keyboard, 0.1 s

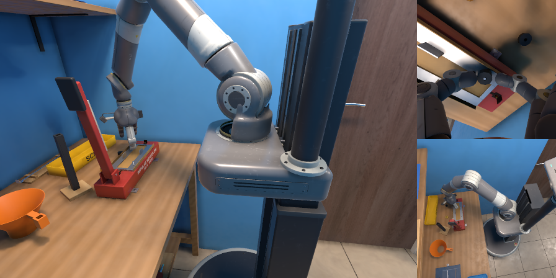R -347 432 862, 0 100 -1, -42 1 91, 28, tips 0 -27 158, 30 119 162, 0 24 160, -30 120 161. Base. Camera 511, 0 43 90, 100 1 0

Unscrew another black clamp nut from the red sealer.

> d1 e12 x1 index 0 2 -1 ring 0 2 -2
